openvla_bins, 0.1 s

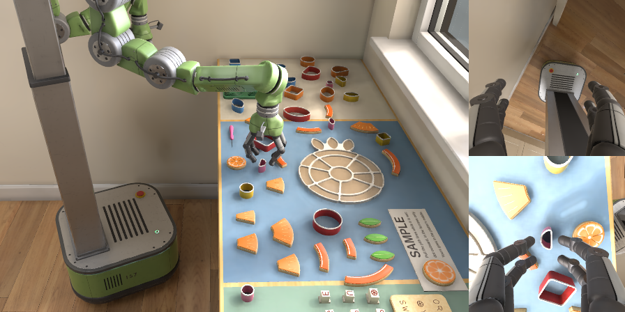R 87 1 1325, -2 80 60, -97 -17 20, 36, tips 18 -26 146, 18 26 147, -18 26 147, -18 -26 147. L -352 -374 1765, -2 80 59, 52 51 -68, 126, tips 18 74 147, 18 -74 147, -18 -74 147, -18 74 147. Base. Camera 825, 2 -80 -60

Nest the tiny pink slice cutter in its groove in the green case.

128 129 129 128 128 128 37 128 127 128 128 130 128 128 130 128 128 126 128 128 128 128 128 128 128 255 128 128 128 128 128 128 128 128 128 128 128 128 128 128 128
